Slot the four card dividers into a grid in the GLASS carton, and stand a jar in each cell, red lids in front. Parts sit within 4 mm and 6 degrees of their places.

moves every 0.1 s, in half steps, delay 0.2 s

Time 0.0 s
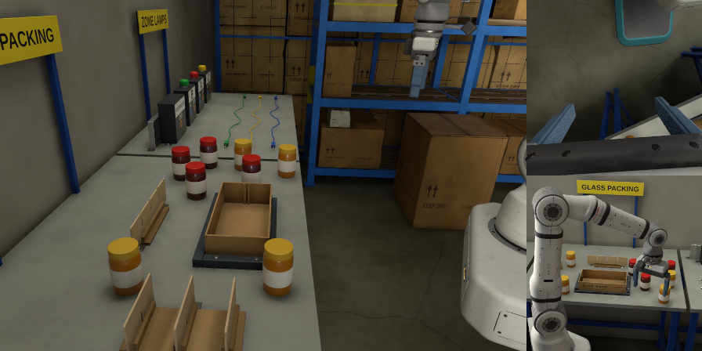C524 R597551492500600499455499411110e626457411

hold
B503500503
B511500512
B522501525
B532501540
R494502500 B540501551
B546502563
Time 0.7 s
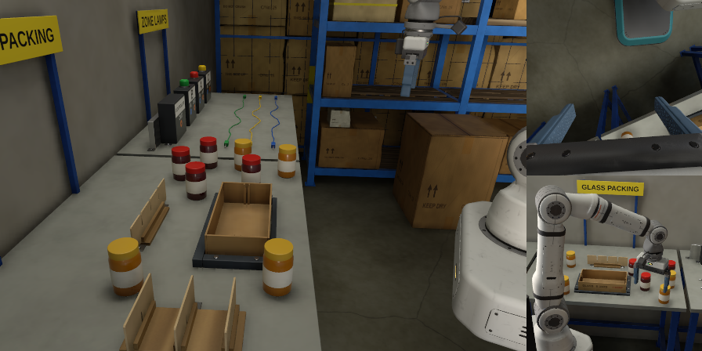C524 R586551493500600499458499409110e618457413

B549503571
B549503574
B545504572
B539505565
B530505553
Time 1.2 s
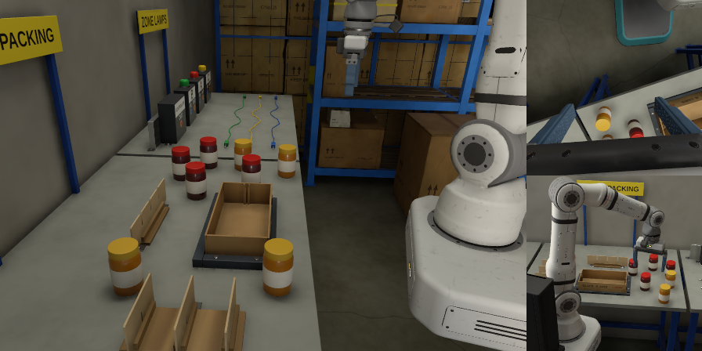C524 R548551492500600499474499403110e593457419

B519506535
hold
R506498500
hold
hold
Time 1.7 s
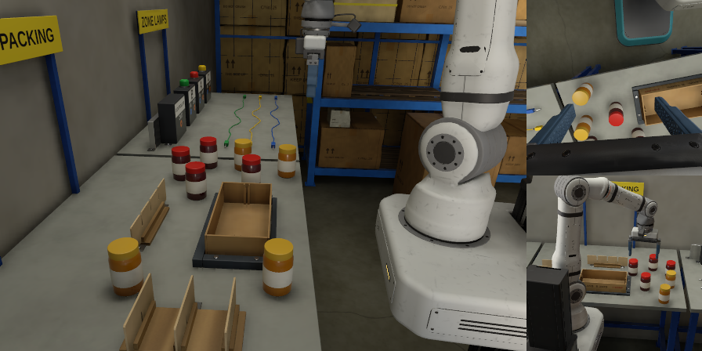C524 R531551488500600499484499401110e584457420

hold
hold
hold
R478500493500490500460 B500500500
R452500484500480500460
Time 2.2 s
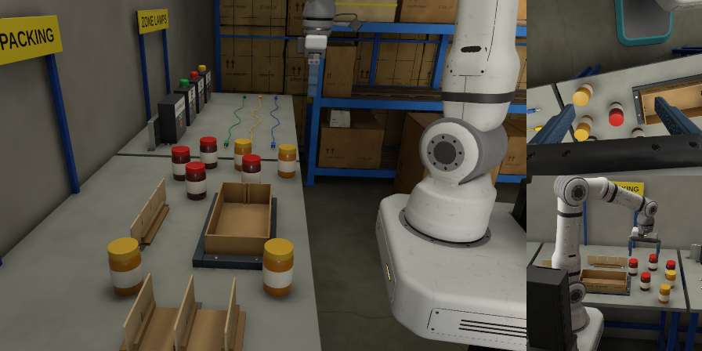C524 R531551488500600499484499401110e584457420

R427500476500470500460
R414500471500464500460
R408502471500462500460
R406504471500462500460
R406506471500462503460
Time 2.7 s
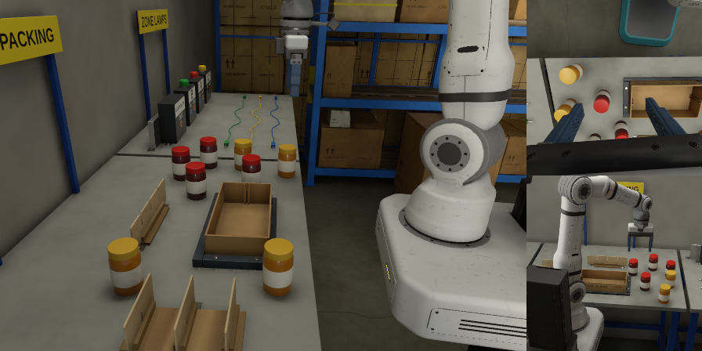C524 R513551482501600500510499401076e577458424

R407506469500460503461
R409510468498460501500
R407514469500462500500
R408516471500462500500
R410518470501462502500
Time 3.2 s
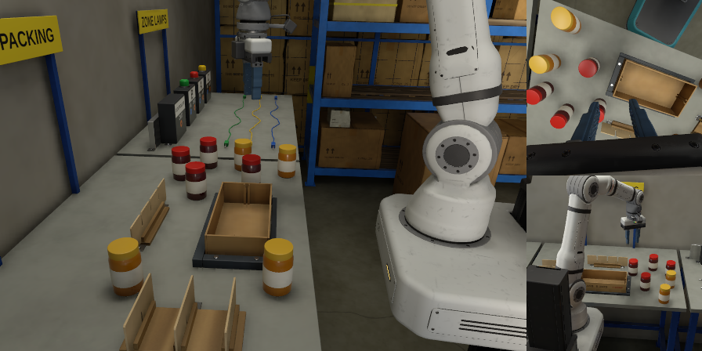C524 R489553474501600500544499410031e563462429

R410522470500460503500
R411528471498460501500
R414534471500462500500
R417538471500462500500
R418544473500462503500
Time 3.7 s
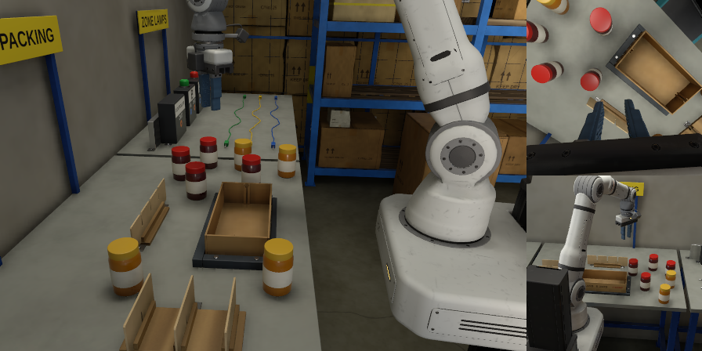C524 R466560467501600500572499431028e546469431

R422552475500462503500
R429560477500462500500
R436566478500462500500
R445576482501460502500
R453582485500460503500
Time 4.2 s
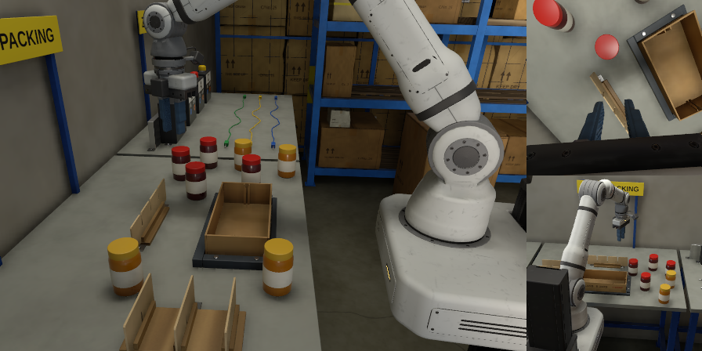C524 R447574460501600500591499459028e529480433

R464588489500462500500
R475588493500464500500
R488578495501468502500
R495558497500476503500
R499530498
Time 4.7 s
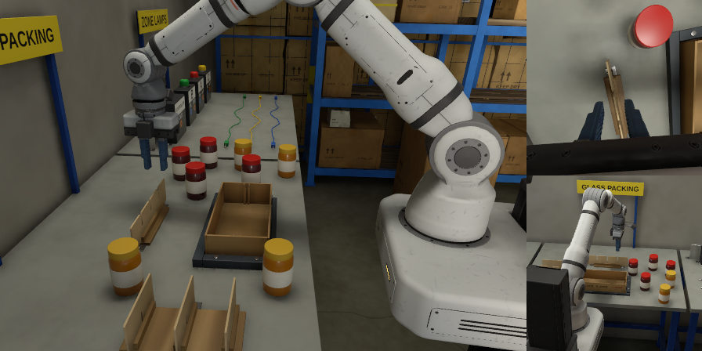C524 R439596457500600500600500491028e517491434

R500510500500496500500
hold
hold
R501500502
hold
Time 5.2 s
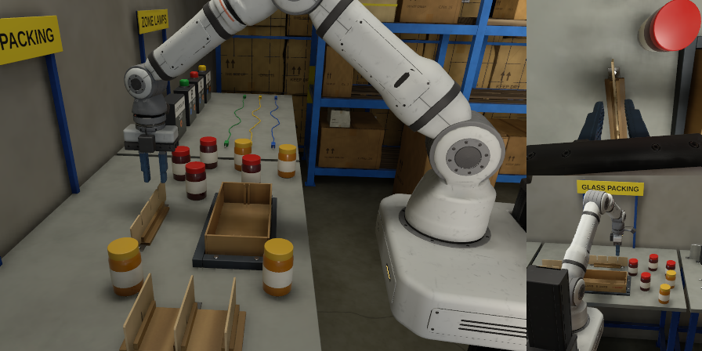C524 R439600457500600500600500497028e515493434

hold
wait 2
R501520502
R503538503499502498500
R501550502
R500544500500502500472
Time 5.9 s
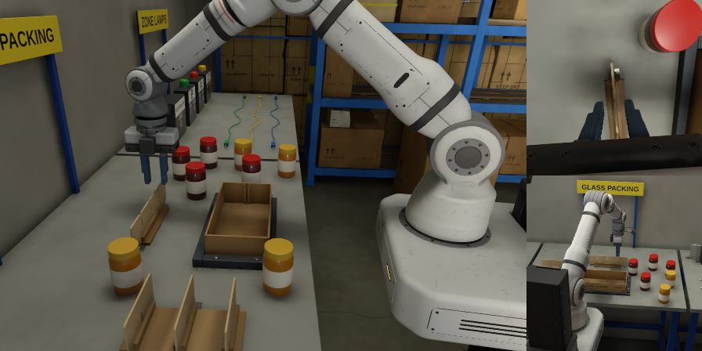C524 R439603458500600500600500496028e514495435

R502528499
R502514499
hold
R500500500
hold
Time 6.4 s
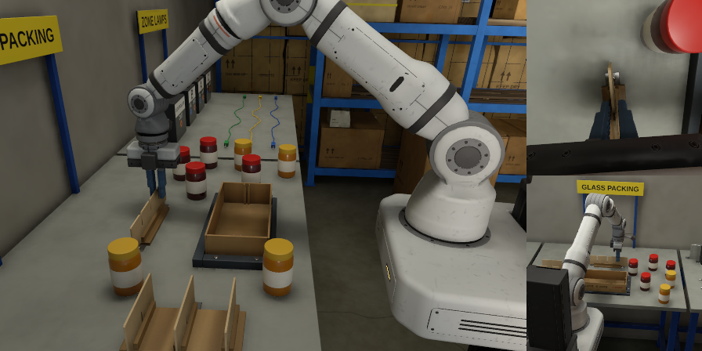C524 R439610457500600500600500495003e512498436

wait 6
R499498498
hold
hold
hold
R500470500
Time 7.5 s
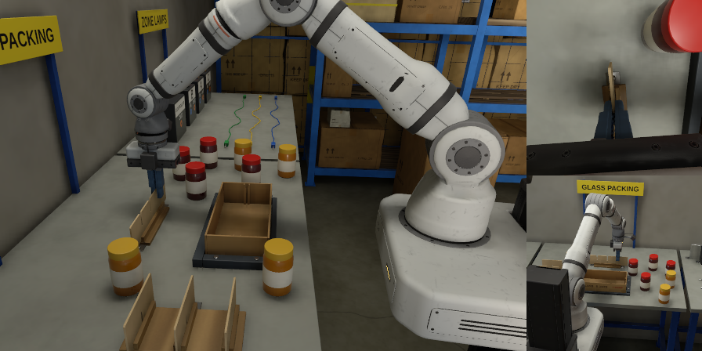C524 R439610457500600500600500496002e512498436

R503440500
R516410500
R533404498
R561414497503500500500
R588434495
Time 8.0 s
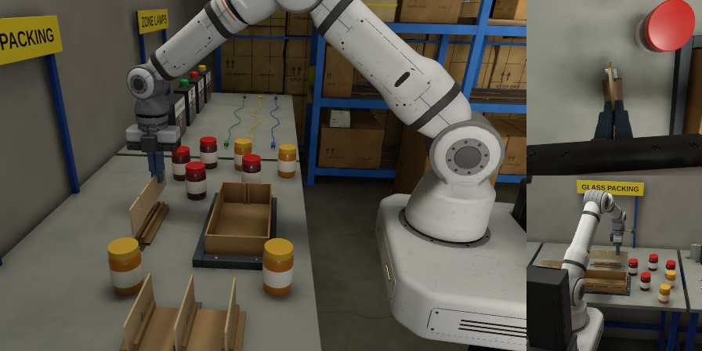C524 R442594457500600500600500496002e519489434

R605458493
R611478494502498499500
R614494494
R614502494502500499500
R614512494502500499500
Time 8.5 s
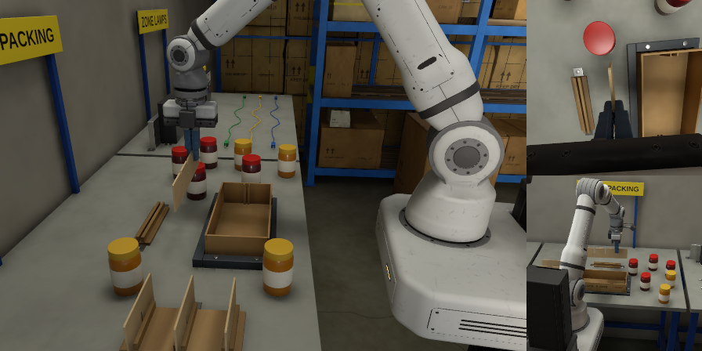C524 R467585456500600502600500496002e540472430

R608522493
R583532494502500499500
R551536498
R520526499502500499500
R506510500
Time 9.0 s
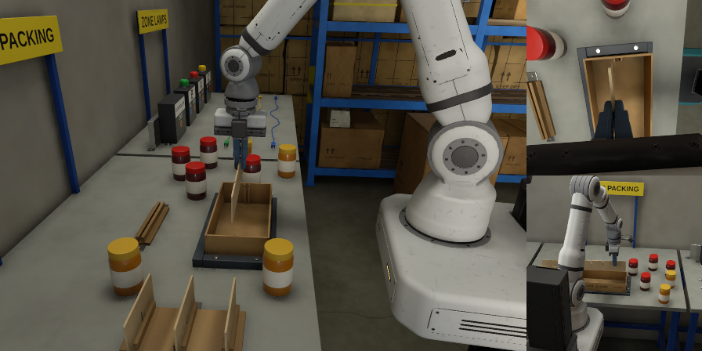C524 R491590455500600503600500496002e552466428

hold
hold
R500512503
R501522504499502498500
R500522503
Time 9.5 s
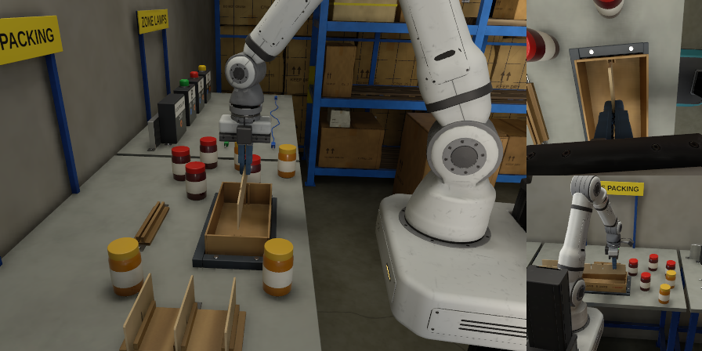C524 R492592455500600504600500496002e551466428

R499514498
R500512497
R502514499
R501520502498500501500
R500528503496500501500
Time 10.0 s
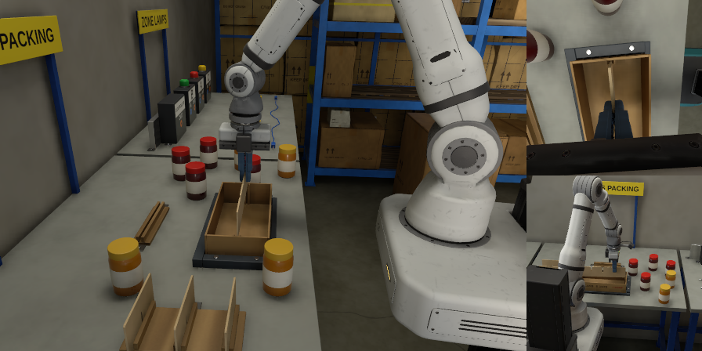C524 R492597455501600503600499495002e547468430

R501536502
R501540502497500500500
R500540500497500500500
R500538500
R500530500498500501500
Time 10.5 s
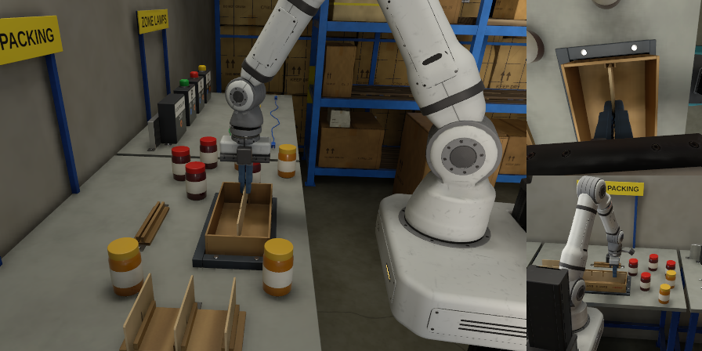C524 R492606455501600500600499495002e541472433

R500520500
R500510500
hold
hold
hold
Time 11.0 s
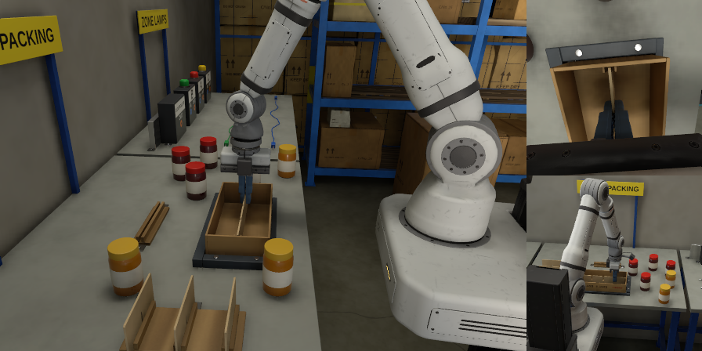C524 R492611455500600500600500495002e538474435

R500500500
R500502500499500498513
hold
hold
hold
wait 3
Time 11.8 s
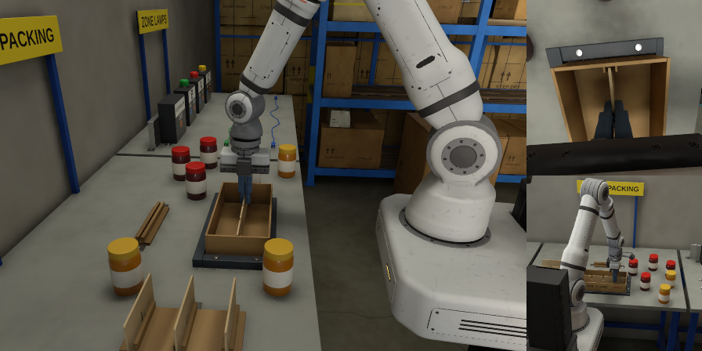C524 R492611455501600500600499495002e538474435

hold
R500494500500500500513
R500474497
R501454492
R501450462
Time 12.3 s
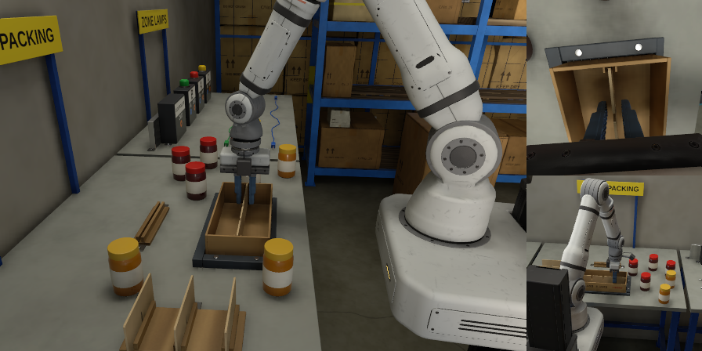C524 R492611455501600499600499495028e539473435

R499458429
R498472401
R499482389
R498492385498498501500
R497494384
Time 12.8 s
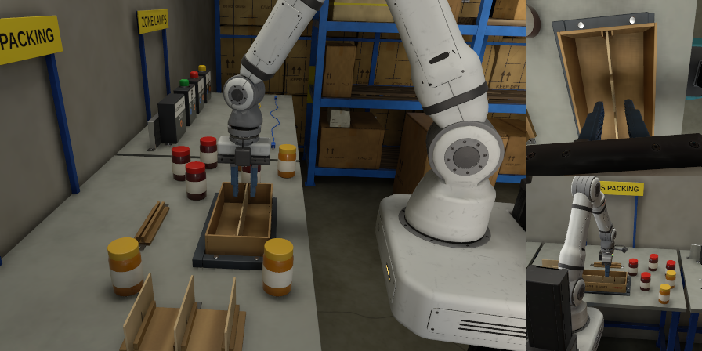C524 R491601443501600500600499495028e545468426

R498498382
R500498384
R498500382
R497500384
R497500384
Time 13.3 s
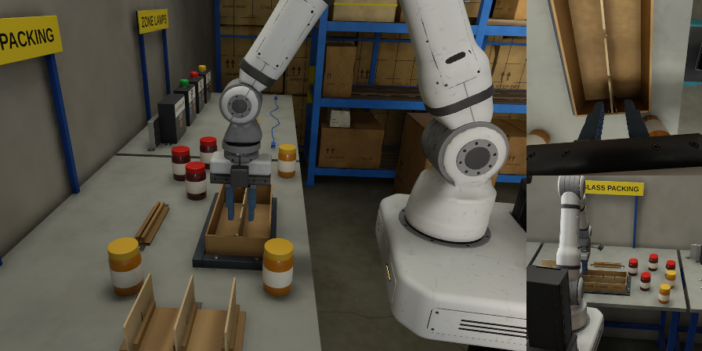C524 R491599410500600500600500496028e547466410

R497500384
R498500382
R498500385
R498502403
R498500428
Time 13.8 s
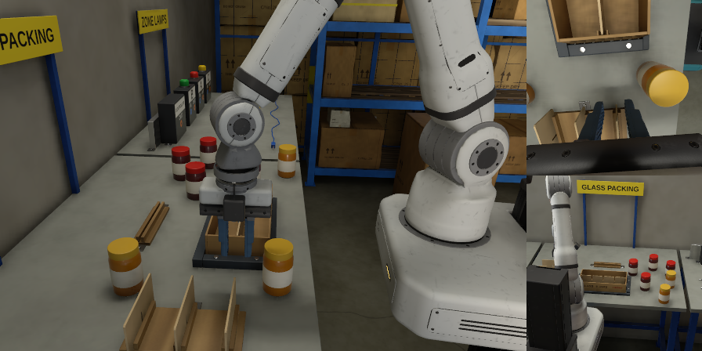C524 R491599380500600500600500496028e546468397

R499500459
R500500484
hold
hold
hold
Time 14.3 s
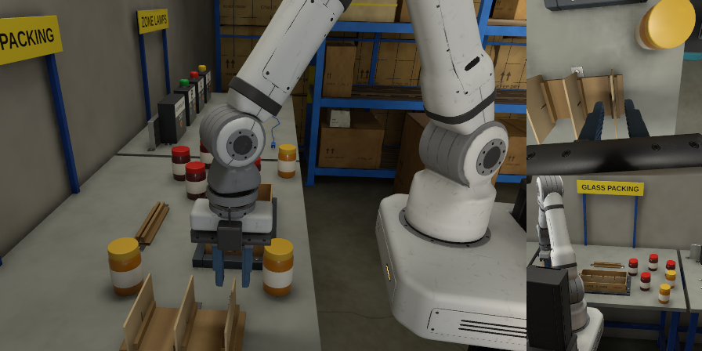C524 R491599367500600500600500496028e546469393

R498520504
R498540507
R498550504
R501544502500502500472
R503530500
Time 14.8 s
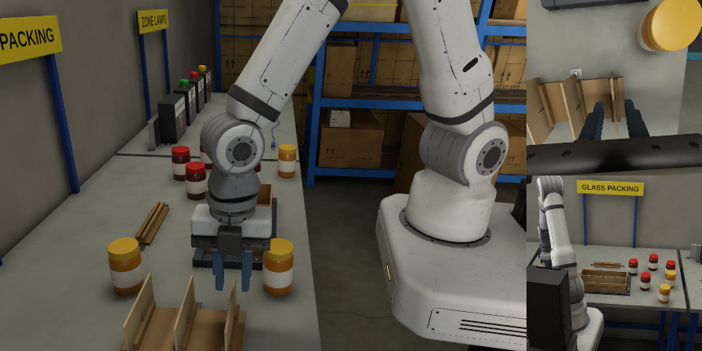C524 R490605368500600499600500496028e541472391

R500514500500500500500
hold
hold
hold
hold
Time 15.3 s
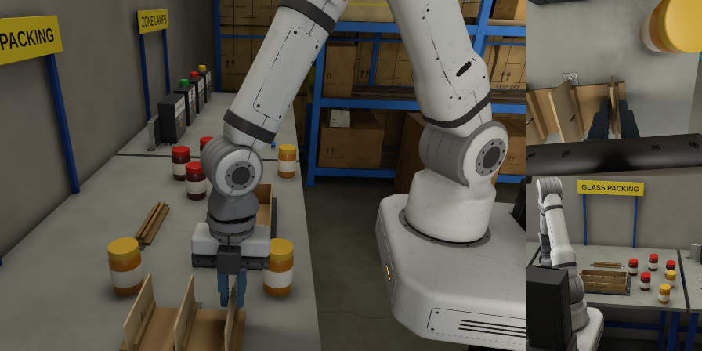C524 R491610368501600499600499496004e538474390

R500500500
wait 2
R500470500
R501440504500504500500
R503426521500518500500
R504436541500532497500
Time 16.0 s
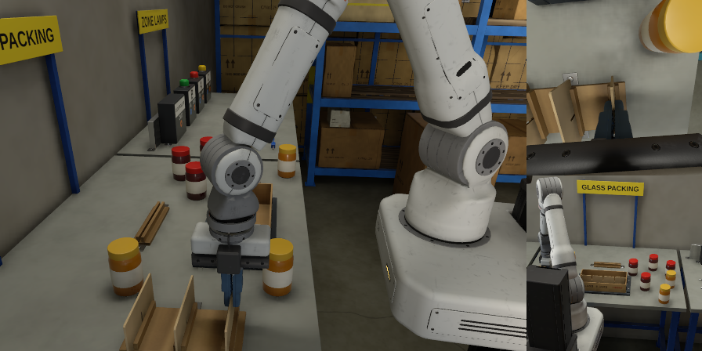C524 R490606368501600499600499496002e542471392

R506454561500540497500
R506468574500542497500
R506478580502542499500
R506484583503542497500
R506490583502540496500
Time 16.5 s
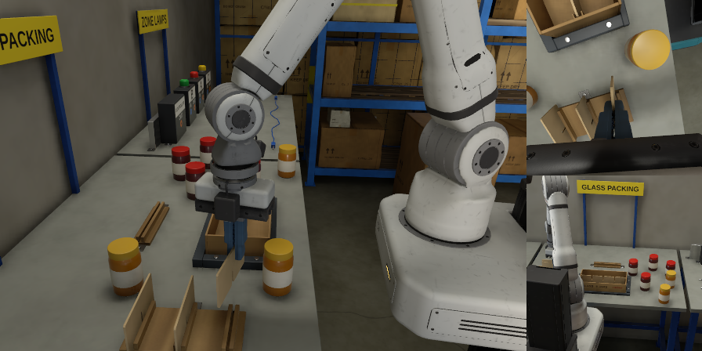C524 R492593382502600499594498466002e551465402

R507494584502540496500
R506496583502540499500
R506496583502542499500
R506496583503542497500
R507500584503540497500
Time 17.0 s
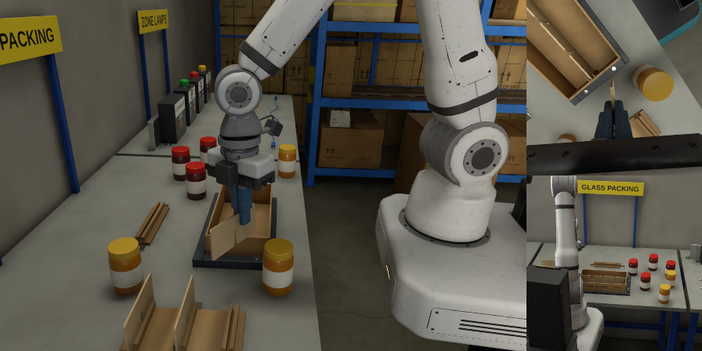C524 R493591403504600499575496435002e554463410

R506500583503540497500
R507500584503540497500
R507500584503542497500
R506500583503542497500
R506500583503540497500
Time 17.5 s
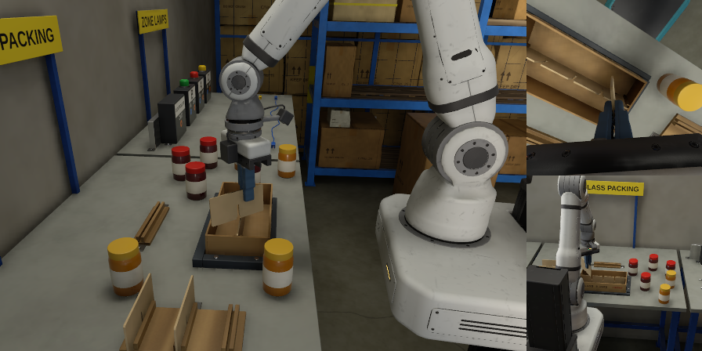C524 R495591425506600498547496412002e554464418

R506502583503540497500
R507502584503540497500
R507504581505540496500
R505506570504534499500
R502506551504526499500
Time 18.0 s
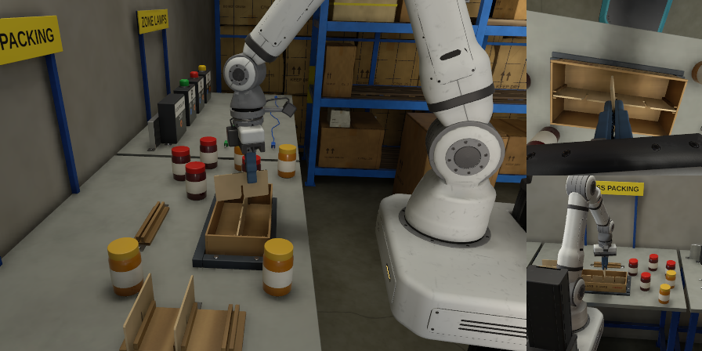C524 R496591446507600498512497401002e552465427

R502504527502514499500
hold
hold
R500498500
R500500500
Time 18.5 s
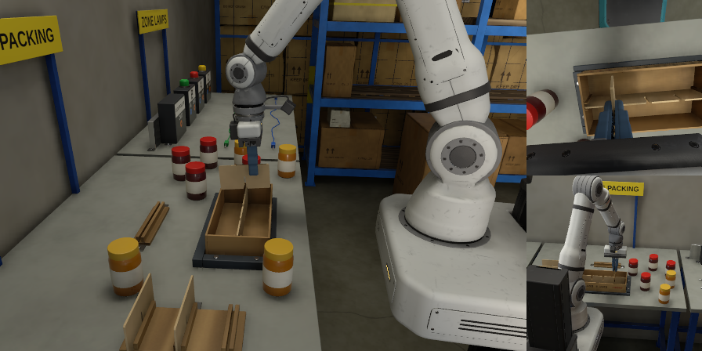C524 R497592455508600498496499400002e551466430

R502510499501500502500
R503522497
R502522499
R499516498
R497512500
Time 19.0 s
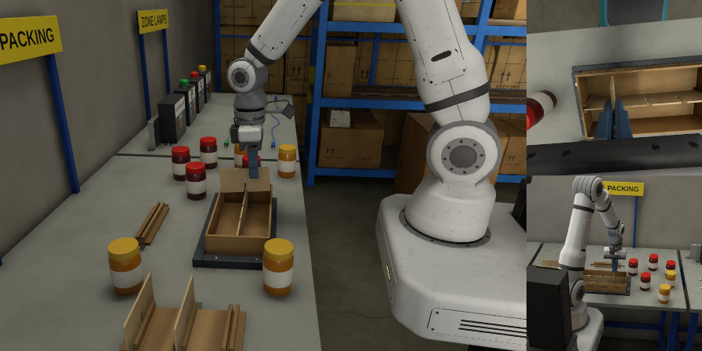C524 R497595455508600499496499400002e549467430

R500514500501500502500
R503520500501500504500
R504526499500500506500
R504534499501500507500
R504540499501500507500
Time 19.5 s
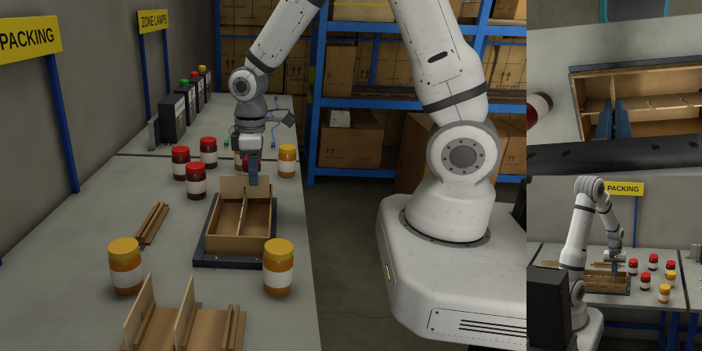C524 R497600455505600499496500400002e547468431

R503540500501500507500
R500538500500500506500
R500530500
R500518500500500503500
R500508500
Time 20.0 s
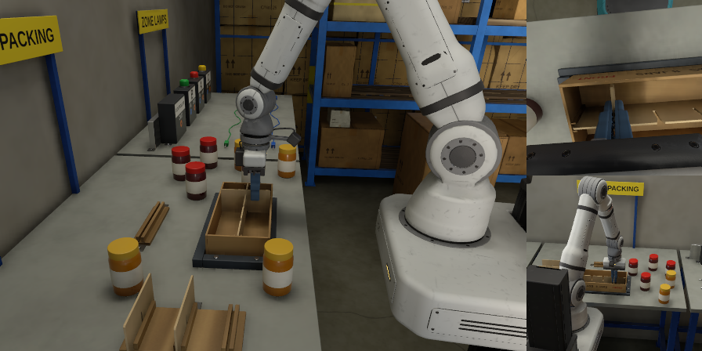C524 R497610455501600500496500400002e542472434

hold
hold
R500502500500500500513
hold
hold
hold
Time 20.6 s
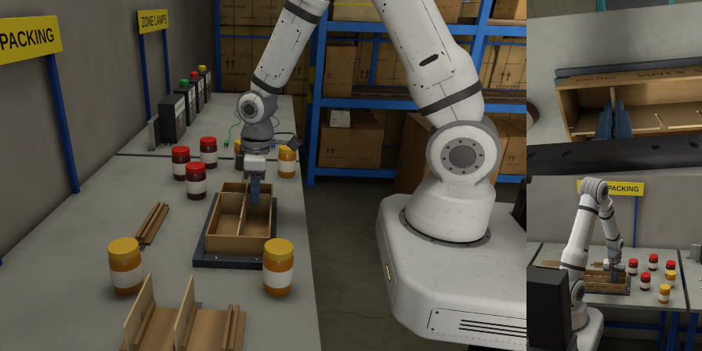C524 R497611455500600500496500400002e541472435

hold
hold
R500484500500498500513
R500456500500494500500
R498434491500484500500
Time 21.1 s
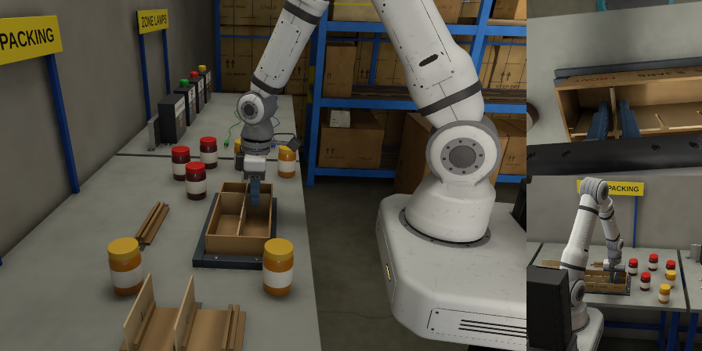C524 R497611455500600500496500400019e542472435

R494424478500472500500
R489436460500464500500
R483460438500460500500
R477484422500458500500
R475496416500458500500
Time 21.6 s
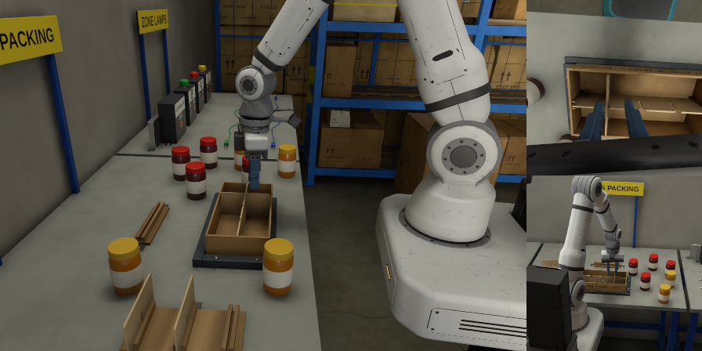C524 R496595449499600500517500401028e552465426

R475500416500460500500
R476500415500460500500
R475500416500460500500
R475500416497460500500
R475502416497460500500
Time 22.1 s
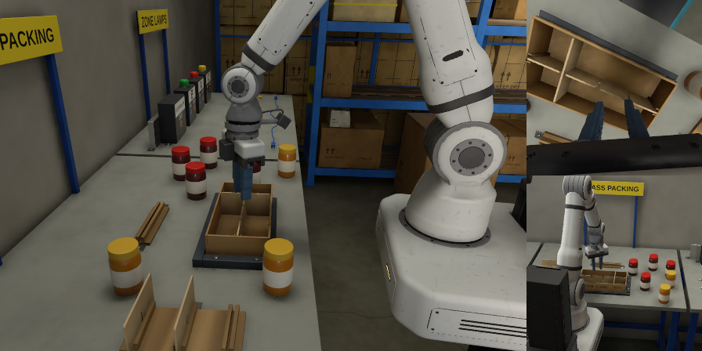C524 R490594427500600500551500414028e550465417

R476502415500460500500
R476502415500460500500
R478502416498458501500
R476502418498458501500
R476504418500460500500
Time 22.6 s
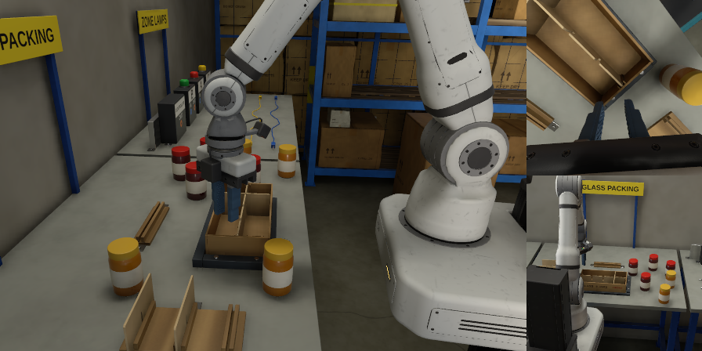C524 R484595408500600500576500435028e546467410

R475504416500460500500
R476504415499460498500
R478506416497460500500
R475510416498460501500
R478512426500464500500
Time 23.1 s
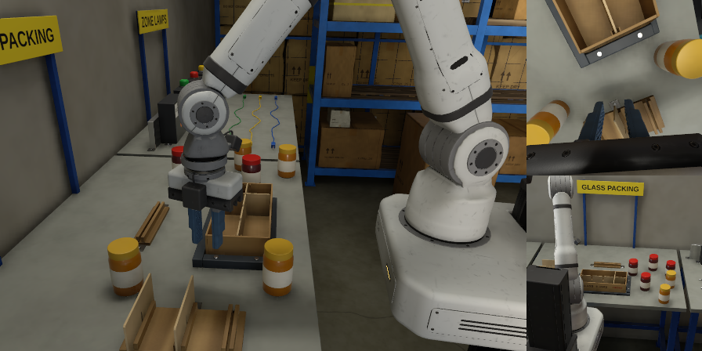C524 R477596384501600500596499471028e540471399

R483516441500470500500
R490514464498480501500
R495508485498490501500
R500500497
hold
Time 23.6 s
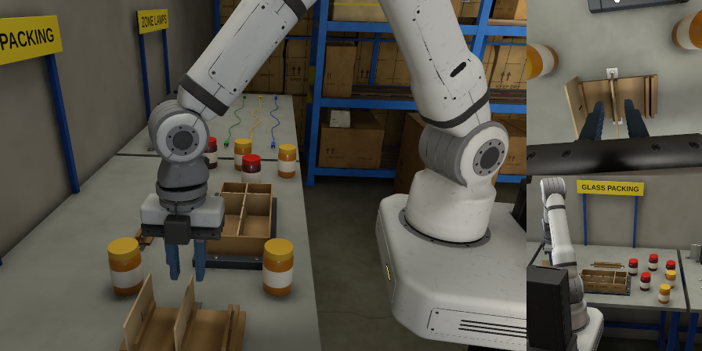C524 R473599369500600500600500496028e535475392

hold
R500520500500502500500
R500540500
R500552500499502498500
R500544500500502500472
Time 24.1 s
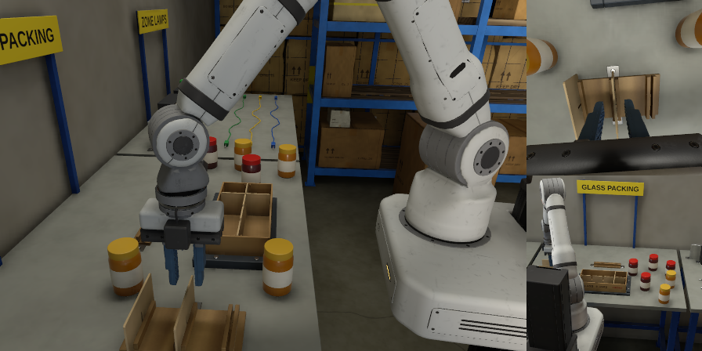C524 R473603369500600500600500496028e533477391

R500528500
R500514500500500500500
hold
hold
hold
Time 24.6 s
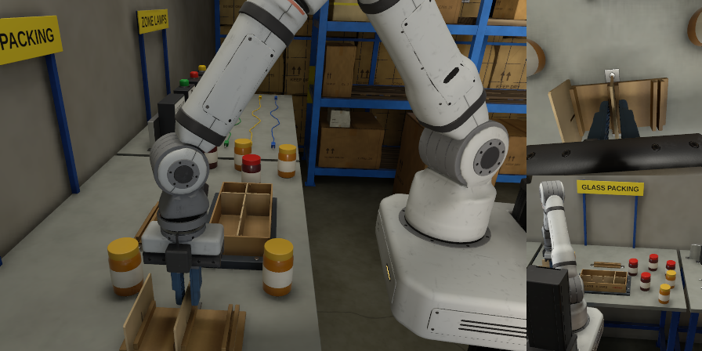C524 R473610369501600499600499495004e529480390

hold
hold
R500468500
R503440503500504500500
R506428513500518500500
R511438528500532497500
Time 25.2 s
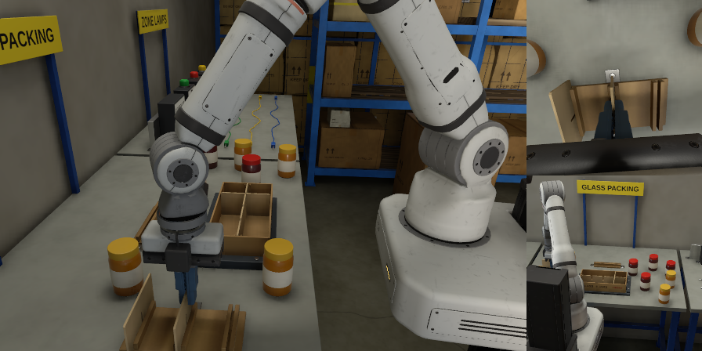C524 R473606369501600499600499495002e533477392

R515454545500540497500
R520468560500542497500
R524480567500542497500
R522488568502540499500
R522494568503540497500
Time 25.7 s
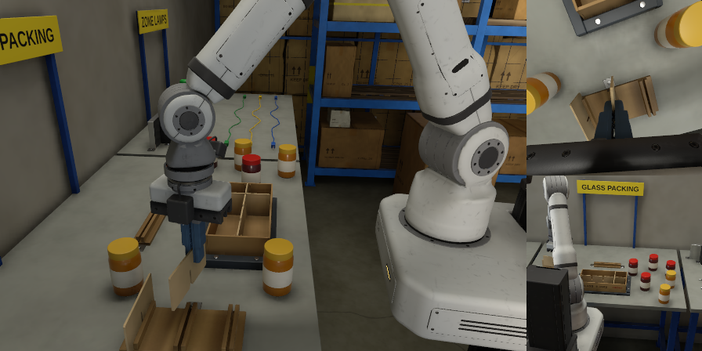C524 R476593379502600499594498465002e541470399

R525498568503540497500
R522500568500542497500
R522500568500542497500
R523500570503540497500
R525500568503540497500
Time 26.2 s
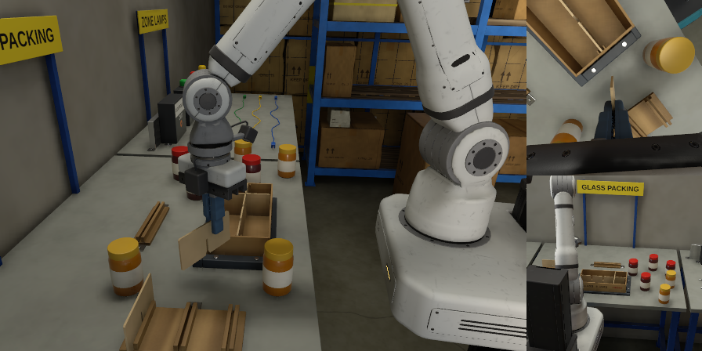C524 R482592397503600499575497434002e546467407

R524500567503540497500
R522498568502542499500
R522500568503540497500
R523500570503540497500
R523500570503540497500
